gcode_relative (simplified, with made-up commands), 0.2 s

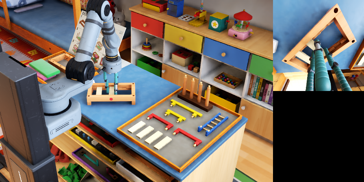R 497 97 48, 0 0 -100, 70 -71 0, 43. Base. Camera -579 -1087 1106, 61 57 -55, 69 -73 1

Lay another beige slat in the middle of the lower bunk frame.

G91 G1 X0.0 Y0.0 Z0.0 A0.0 B0.0 C0.2 S58.2
